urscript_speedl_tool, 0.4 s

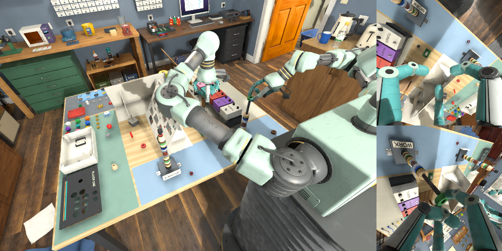R 295 529 717, -66 75 0, -75 -66 0, 35, tips 0 28 103, 19 11 148, -24 10 149. L 60 487 689, 0 100 0, 0 0 -100, 44, tips 0 31 132, 26 -15 132, -26 -15 132. Base. Camera 857, -4 70 71, 100 5 0

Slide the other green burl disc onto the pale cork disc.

speedl(in_tool([0.004, -0.013, 0.029, 0.00, 0.00, 0.00]), a=5) # right
rq_move(219) # right
set_thumb([0.000, 0.000, 0.000]) # right
set_index([0.000, 0.000, 0.000]) # right
set_middle([0.000, 0.000, 0.000]) # right
speedl(in_tool([0.000, 0.001, 0.001, 0.00, 0.00, 0.00]), a=5) # left
rq_move(175) # left
set_thumb([0.000, 0.000, 0.000]) # left
set_index([0.000, 0.000, 0.000]) # left
set_middle([0.000, 0.000, 0.000]) # left
set_base([0.000, 0.000, 0.000])
